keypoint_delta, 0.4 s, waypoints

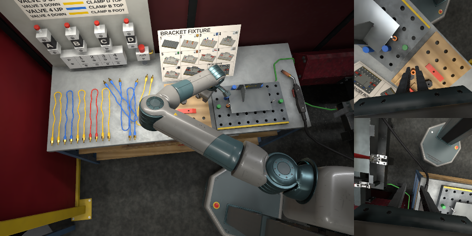R 818 1038 343, 0 100 0, -99 0 -11, 46. L 171 1118 454, 0 100 1, -56 0 -83, 17. Base. Camera 1199, 1 96 29, 100 -2 0

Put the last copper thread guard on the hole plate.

R500500500 L588450501514500510489500486 B500500500
